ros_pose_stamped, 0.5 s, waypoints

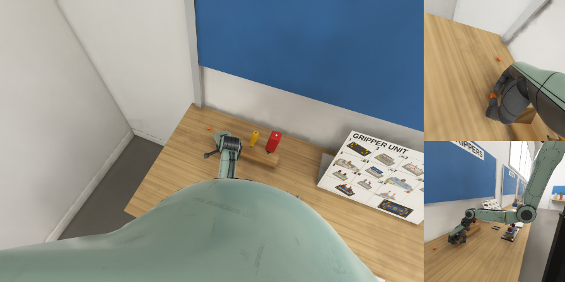R 585 84 11, -3 -11 -99, 91 41 -7, 9, tips 22 35 129, 24 74 131, 8 52 90, -13 48 80. Base. Camera 95 16 942, 49 12 -86, 24 -97 0
pose: {position: {x: 0.5855, y: 0.0839, z: 0.0107}, orientation: {x: 0.539, y: 0.840, z: -0.054, w: 0.017}}
gripper: {position: 0.0091}
thumb: {thumb_x: 0.0220, thumb_y: 0.0351, thumb_z: 0.1288}
index: {index_x: 0.0237, index_y: 0.0742, index_z: 0.1306}
middle: {middle_x: 0.0079, middle_y: 0.0525, middle_z: 0.0899}
ring: {ring_x: -0.0135, ring_y: 0.0484, ring_z: 0.0802}
base: {forward: 0.0000, left: 0.0000, turn_left: 0.000}

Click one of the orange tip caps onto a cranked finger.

pose: {position: {x: 0.5856, y: 0.0839, z: 0.0089}, orientation: {x: 0.539, y: 0.840, z: -0.053, w: 0.018}}
gripper: {position: 0.0000}
thumb: {thumb_x: 0.0221, thumb_y: 0.0413, thumb_z: 0.1289}
index: {index_x: 0.0252, index_y: 0.0647, index_z: 0.1308}
middle: {middle_x: 0.0087, middle_y: 0.0525, middle_z: 0.0896}
ring: {ring_x: -0.0135, ring_y: 0.0492, ring_z: 0.0797}
base: {forward: 0.0001, left: 0.0000, turn_left: 0.000}
